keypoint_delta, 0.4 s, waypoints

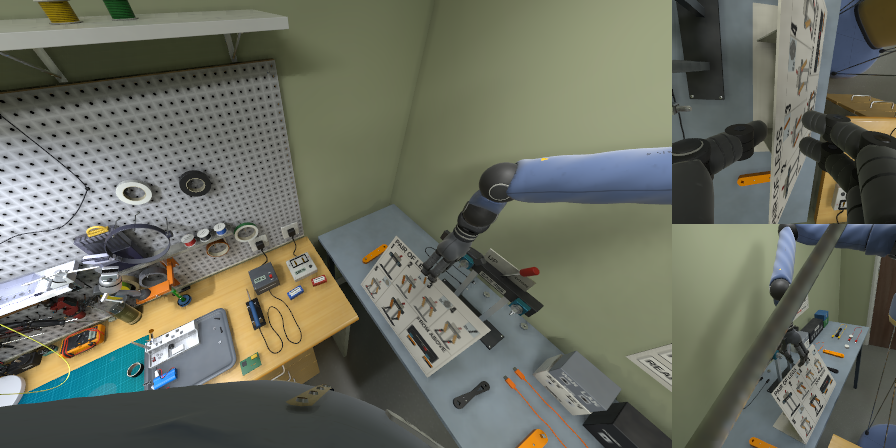R 338 663 401, -12 99 -7, -86 -14 -50, 34, tips 0 -29 176, 15 28 178, -15 28 178. Base. Camera 958, 0 73 69, 100 1 0

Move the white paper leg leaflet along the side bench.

R496554498504501503497500499t500498501i500501501m500501501 B500500500
